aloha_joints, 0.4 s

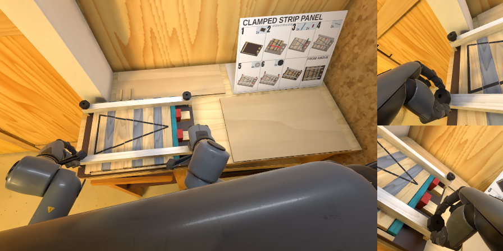R joints -20 27 -57 133 -35 -82 63, 320 -79 98, 1 1 -100, 99 -15 1, 16, tips 15 24 123, 25 68 125, 6 44 69, -13 40 61. L joints -36 37 -14 137 -8 -67 59, 358 324 96, 1 -1 -100, -89 -46 -1, 15, tips 17 -26 123, 26 -71 125, 6 -44 69, -13 -40 61. Torso joints 833. Base. Head -12 63. Camera 111 -14 678, 44 -9 -89, -21 -98 0
[-0.629, 0.646, -0.252, 2.385, -0.148, -1.175, 1.029, 0.15, 0.017, -0.026, 0.123, 0.026, -0.071, 0.125, 0.006, -0.044, 0.069, -0.013, -0.040, 0.061, -0.353, 0.466, -1.001, 2.322, -0.618, -1.428, 1.102, 0.17, 0.015, 0.024, 0.123, 0.025, 0.068, 0.125, 0.006, 0.044, 0.069, -0.013, 0.040, 0.061, 0.833, 0.000, 0.000, 0.000, -0.209, 1.102]

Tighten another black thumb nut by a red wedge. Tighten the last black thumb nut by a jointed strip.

[-0.745, 1.082, -0.088, 2.375, 0.410, -0.675, 0.562, 0.01, 0.017, -0.036, 0.121, 0.025, -0.061, 0.123, 0.006, -0.044, 0.065, -0.013, -0.041, 0.058, -0.387, 0.043, -0.985, 2.051, -0.958, -1.807, 1.551, 0.01, 0.018, 0.032, 0.122, 0.024, 0.059, 0.123, 0.006, 0.044, 0.066, -0.013, 0.041, 0.058, 0.832, 0.000, 0.000, 0.000, -0.211, 1.099]
